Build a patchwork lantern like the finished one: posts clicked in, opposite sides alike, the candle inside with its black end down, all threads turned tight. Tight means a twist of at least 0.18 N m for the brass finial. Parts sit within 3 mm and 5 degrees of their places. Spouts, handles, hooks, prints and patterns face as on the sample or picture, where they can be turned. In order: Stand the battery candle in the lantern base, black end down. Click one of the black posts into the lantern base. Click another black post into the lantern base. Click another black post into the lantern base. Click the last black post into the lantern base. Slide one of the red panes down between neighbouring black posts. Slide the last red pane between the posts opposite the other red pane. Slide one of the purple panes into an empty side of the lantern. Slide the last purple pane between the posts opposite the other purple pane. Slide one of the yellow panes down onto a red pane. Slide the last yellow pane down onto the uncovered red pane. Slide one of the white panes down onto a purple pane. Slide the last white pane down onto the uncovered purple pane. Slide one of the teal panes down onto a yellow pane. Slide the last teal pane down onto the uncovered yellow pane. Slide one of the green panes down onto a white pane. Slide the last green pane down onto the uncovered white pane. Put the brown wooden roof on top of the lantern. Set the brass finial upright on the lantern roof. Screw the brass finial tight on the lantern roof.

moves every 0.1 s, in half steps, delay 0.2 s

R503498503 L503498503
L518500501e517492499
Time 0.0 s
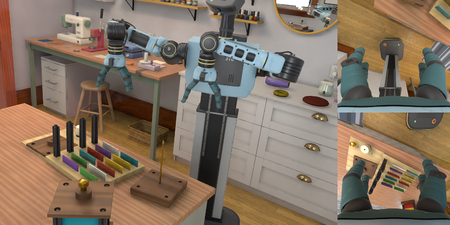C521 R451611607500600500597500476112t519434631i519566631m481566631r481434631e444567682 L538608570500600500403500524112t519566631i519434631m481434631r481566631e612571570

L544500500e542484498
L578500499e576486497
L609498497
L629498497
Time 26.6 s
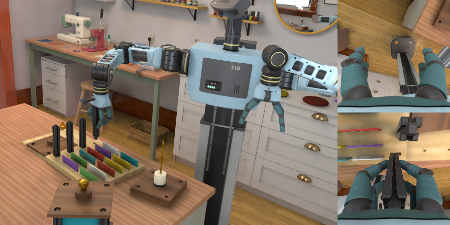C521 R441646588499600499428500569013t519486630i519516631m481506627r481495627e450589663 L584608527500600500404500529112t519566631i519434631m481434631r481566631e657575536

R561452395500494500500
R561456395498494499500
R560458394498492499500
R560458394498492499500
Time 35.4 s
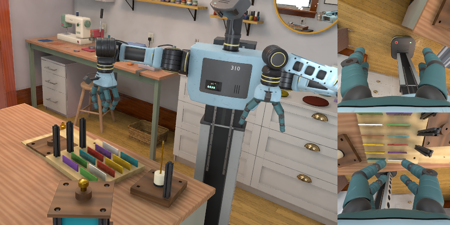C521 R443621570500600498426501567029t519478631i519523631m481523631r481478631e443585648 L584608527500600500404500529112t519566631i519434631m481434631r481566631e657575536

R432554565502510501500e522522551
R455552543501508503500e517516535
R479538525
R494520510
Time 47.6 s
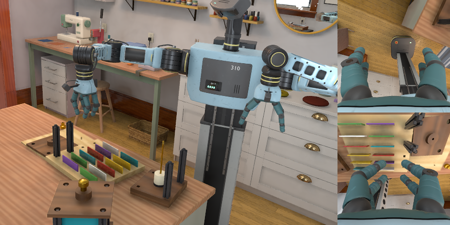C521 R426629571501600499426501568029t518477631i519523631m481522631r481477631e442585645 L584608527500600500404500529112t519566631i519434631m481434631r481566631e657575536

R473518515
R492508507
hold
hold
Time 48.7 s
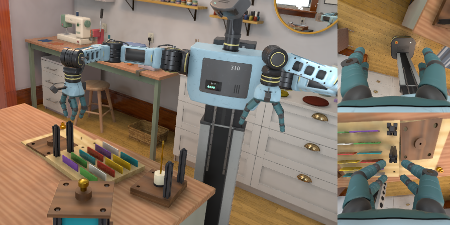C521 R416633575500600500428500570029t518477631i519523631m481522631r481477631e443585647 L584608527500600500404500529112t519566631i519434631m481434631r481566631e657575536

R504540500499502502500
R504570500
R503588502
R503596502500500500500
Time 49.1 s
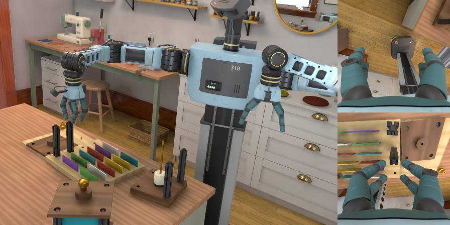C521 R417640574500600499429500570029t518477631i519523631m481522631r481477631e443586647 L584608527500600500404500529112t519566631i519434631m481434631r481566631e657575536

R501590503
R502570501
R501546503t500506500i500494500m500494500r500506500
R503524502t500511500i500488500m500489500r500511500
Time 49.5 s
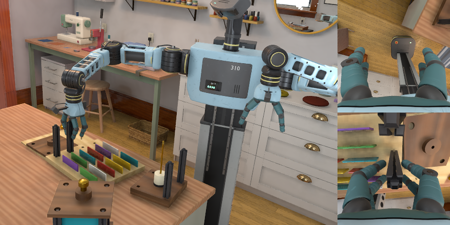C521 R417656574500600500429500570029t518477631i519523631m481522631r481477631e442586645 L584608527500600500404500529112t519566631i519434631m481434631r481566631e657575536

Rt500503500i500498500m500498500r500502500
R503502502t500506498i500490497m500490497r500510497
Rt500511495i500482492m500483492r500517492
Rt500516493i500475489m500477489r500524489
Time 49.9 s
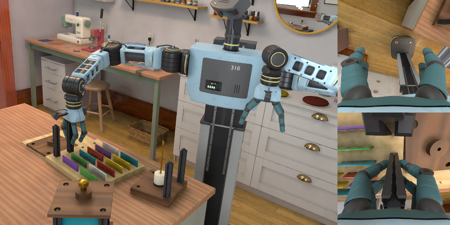C521 R417659575500600500429500570017t518484631i519517631m481516631r481484631e442586645 L584608527500600500404500529112t519566631i519434631m481434631r481566631e657574536

Rt500514494i500477489m500482491r500518491
Rt500515494i500477489m500487494
R502496501
R502476501
R505452498t500514494r500513494
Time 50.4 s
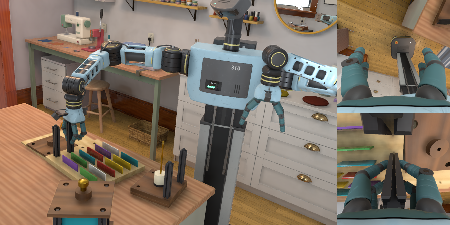C521 R417659575499600500429500570013t518486630i519515630m481506627r481495627e442586645 L584608527500600500404500529112t519566631i519434631m481434631r481566631e657575536

R520432488500496500500
R541426472500492500500
R566436452500488500500
R585452435500486500500
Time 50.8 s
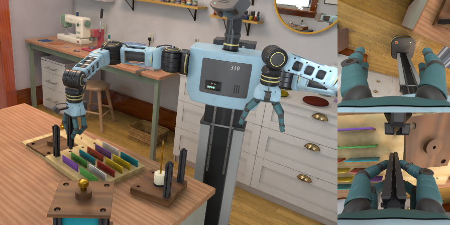C521 R419649572500600499427500569013t518486630i519515630m481506627r481494627e442586646 L584608527500600500404500529112t519566631i519434631m481434631r481566631e657575536

R598470424500486500500
R603484423501488498500
R606494422501488498500e492490420 Le502500501
R606498422500488500500
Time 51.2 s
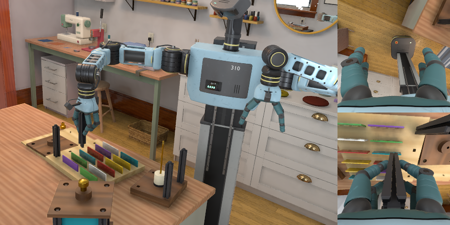C521 R433643561499600499422500563013t518486630i519515630m481506627r481495627e441585640 L584608527500600500404500529112t519566631i519434631m481434631r481566631e657575536

R605500424500490500500
R605504424498490499500
R606508422498490499500
R604510421498488499500
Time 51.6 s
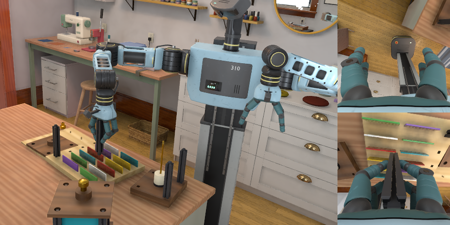C521 R452643547499600500418499558013t518486630i519515630m481506627r481495627e440583624 L584608527500600500404500529112t519566631i519434631m481434631r481566631e657574536

R604512421498488499500
R603514423498488499500
R601520426498488499500e545504399
R593526433498490499500e549506408
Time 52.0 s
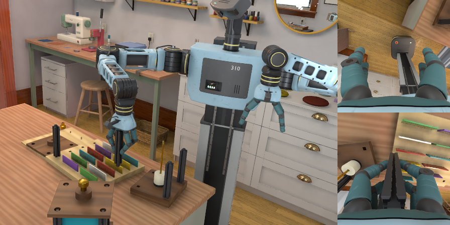C521 R473646530499600500414499551013t518486630i519515630m481506627r481495627e445584601 L584608527500600500404500529112t519566631i519434631m481434631r481566631e657574536

R571530448498492499500e541508431
R545530468498494499500
R520520484
hold
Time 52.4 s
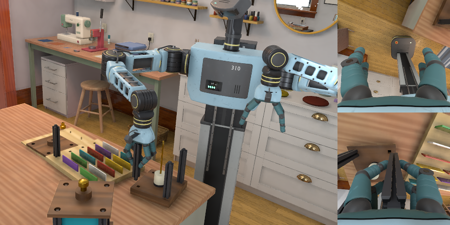C521 R487651520499600500411499546013t518486630i519515630m481506627r481495627e453585588 L585608527500600500404500529112t519566631i519434631m481434631r481566631e657574536

hold
hold
hold
hold
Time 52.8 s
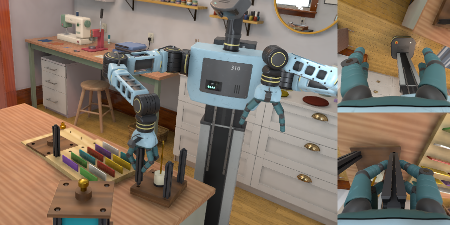C521 R488652519500600500411500545013t518486630i519515630m481506627r481495627e454585587 L584608527500600500404500529112t519566631i519434631m481434631r481566631e657574536

hold
hold
R498498503
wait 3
R501504503
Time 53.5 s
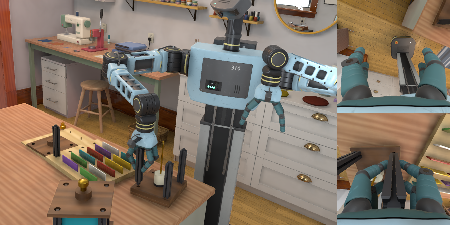C521 R487652519500600500411500545013t518486630i519515630m481506627r481495627e453585587 L584608527500600500404500529112t519566631i519434631m481434631r481566631e657574536

R503508504501498498500
R503512504
R501514503
R501518503
R501522503
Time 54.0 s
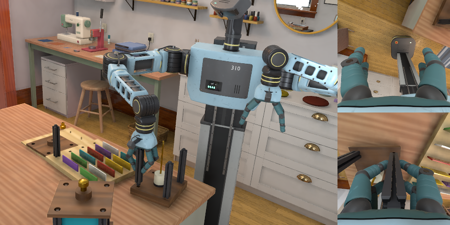C521 R488654519500600500410500544013t518486630i519515630m481506627r481495627e454586587 L584608527500600500404500529112t519566631i519434631m481434631r481566631e657574536

R501524503
R501524503
R501524503
R499528502
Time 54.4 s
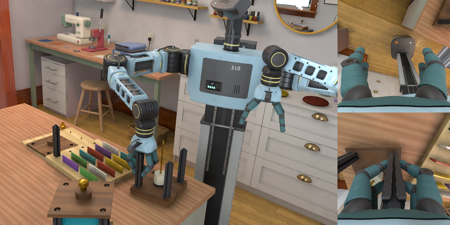C521 R488657519500600500410500544013t519486630i519515630m481506627r481495627e454588587 L584608527500600500404500529112t519566631i519434631m481434631r481566631e657574536

R499528502
hold
R500518504
R500508504
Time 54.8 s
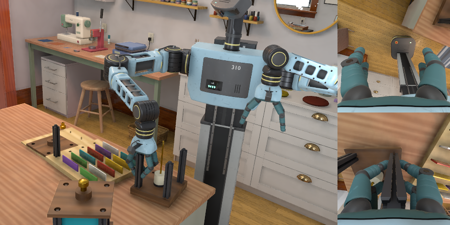C521 R488658519500600499411500545013t518486630i519515630m481506627r481495627e454588587 L585608528500600500404500529112t519566631i519434631m481434631r481566631e657574536

R500502504503500499500
R500496504
R500494504
hold
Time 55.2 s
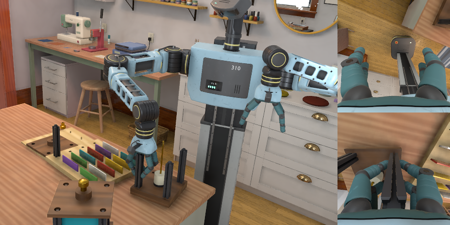C521 R488657519500600500411500545013t518486630i519515630m481506627r481495627e454588587 L584608527500600500404500529112t519566631i519434631m481434631r481566631e657574536

hold
R501498503t500511496i500482493m500490495r500510495
Rt500504499i500494498m500497499r500503499
Rt500499500i500501500m500501500r500499500
Rt500497500i500503500m500503500r500497500
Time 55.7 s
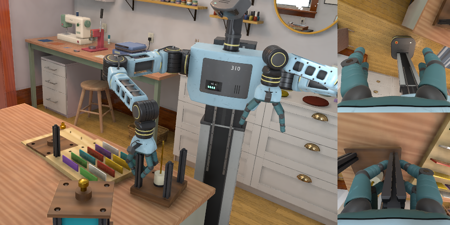C521 R488657519500600500410500545014t518486630i519515631m481506627r481494628e454588587 L584608527500600500404500529112t519566631i519434631m481434631r481566631e657574536

R501500503t500495500i500505500m500505500r500495500
Rt500493500i500507500m500511502r500489502
Rt500495500i500504500m500512502r500488502
Rm500510502r500489502
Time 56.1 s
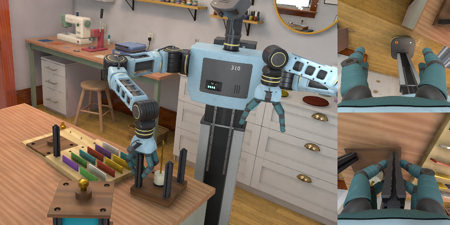C521 R488657519500600500411500545021t519482630i519519631m481509628r481491628e454588587 L584608527500600500404500529112t519566631i519434631m481434631r481566631e657574536

Rm500507502r500493502
R501486503
R501462503t500500501r500498501
R501430503
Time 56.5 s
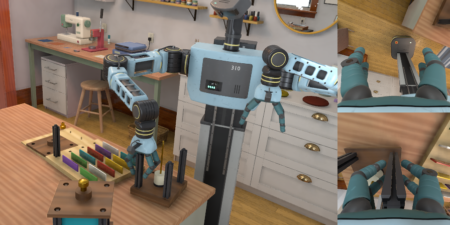C521 R488657519500600500411500545028t519478630i519522631m481521631r481479631e454588587 L584608527500600500404500529112t519566631i519434631m481434631r481566631e657574536

R501400503m500501500r500499500
R501390503
R501396503
R488414509502504501500
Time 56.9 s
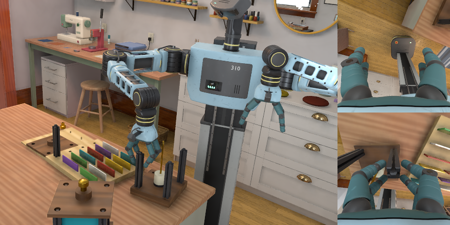C521 R488641519500600500411500545028t519478631i519522631m481522631r481478631e453582588 L584608527500600500404500529112t519566631i519434631m481434631r481566631e657574536

R465434522502508501500
R434456536500510500500e473480549
R409470552500512500500
R393480559500514500500
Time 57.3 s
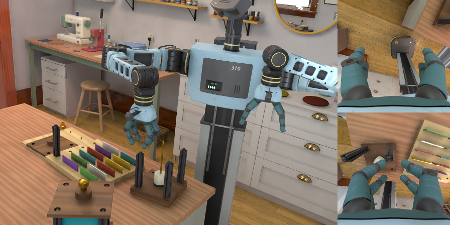C521 R482628522500600500412500548028t519478631i519522631m481522631r481478631e450577593 L585608527500600500404500529112t519566631i519434631m481434631r481566631e657574536

R388488565500514500500
R386494564502512501500
R386496564502512501500
R386498564502512501500
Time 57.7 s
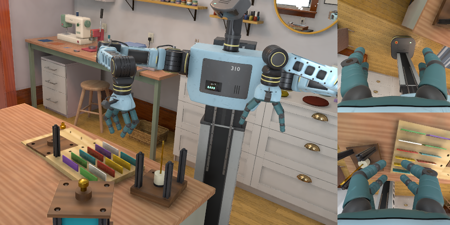C521 R462626533501600499417501555028t519478631i519522631m481522631r481478631e443578608 L584608527500600500404500529112t519566631i519434631m481434631r481566631e657575536

R388502565501512503500
R388504565501512503500
R388504565501514503500
R386506564500514500500
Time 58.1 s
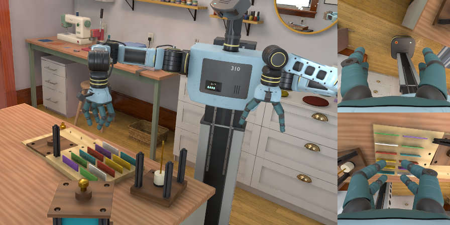C521 R444626543500600500420501561028t519478631i519522631m481522631r481477631e441580618 L584608527500600500404500529112t519566631i519434631m481434631r481566631e657575536

R387508563500514500500
R390512562501514503500
R394518562501512503500
R411524553501512503500
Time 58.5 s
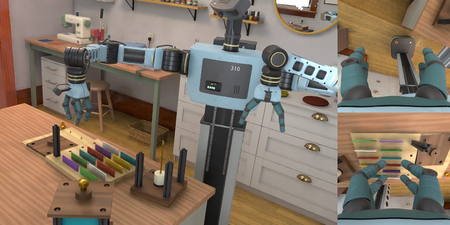C521 R420628556501600499427501568028t519478631i519522631m481522631r481477631e440583630 L584608527500600500404500529112t519566631i519434631m481434631r481566631e657575536

R437528538501510503500
R466522520
R486512508
hold
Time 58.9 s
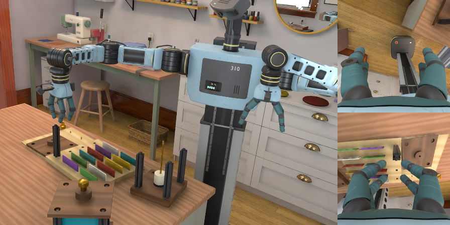C521 R407632563500600500431501572028t519478631i519522631m481522631r481477631e440584633 L584608527500600500404500529112t519566631i519434631m481434631r481566631e657575536

hold
hold
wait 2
R504498500
R507498499
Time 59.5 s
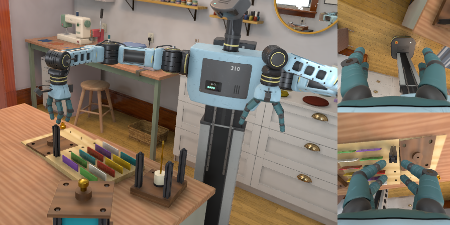C521 R406633564500600500431500573028t519478631i519522631m481522631r481477631e440584633 L584608527500600500404500529112t519566631i519434631m481434631r481566631e657575536

hold
hold
hold
R502518501
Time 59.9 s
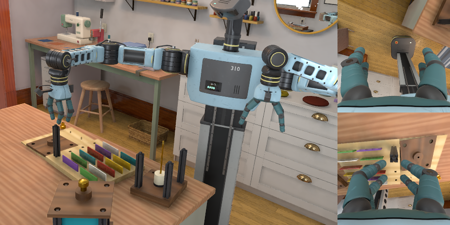C521 R407633564500600500431500573028t519478631i519522631m481522631r481477631e440584633 L584608527500600500404500529112t519566631i519434631m481434631r481566631e657575536

R501540503498502499500
R502570501e500504500
R503588502e499506497
R503596502e499510493
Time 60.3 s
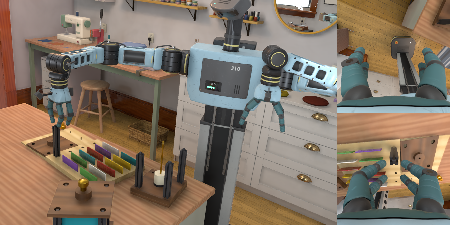C521 R407638564500600499432500573028t519478631i519522631m481522631r481477631e440584633 L584608527500600500404500529112t519566631i519434631m481434631r481566631e657575536

R503590504e499512490
R502570501
R502546501t500507500i500494500m500494500r500506500
R503524502t500503500i500498500m500498500r500502500
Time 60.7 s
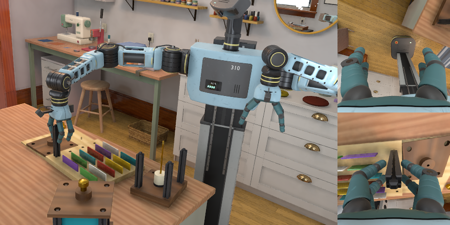C521 R407656564500600499432501573028t519478631i519522631m481522631r481477631e440586632 L584608527500600500404500529112t519566631i519434631m481434631r481566631e657574536

R503508502t500507498i500490497m500490497r500510497
Rt500506500i500495500m500495500r500505500
Rt500505500
R502500501t500498500i500502501m500498501r500502501
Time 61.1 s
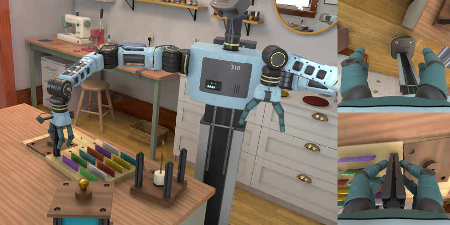C521 R407659564500600499432501573017t519484631i519517630m481515630r481484630e440587631 L584608527500600500404500529112t519566631i519434631m481434631r481566631e657574536

Rm500497501r500503501
Rt500506498i500493498m500495498r500505498
R502496501t500513496i500483494m500487494r500513494
R502476501t500518493i500475489m500480489r500520489
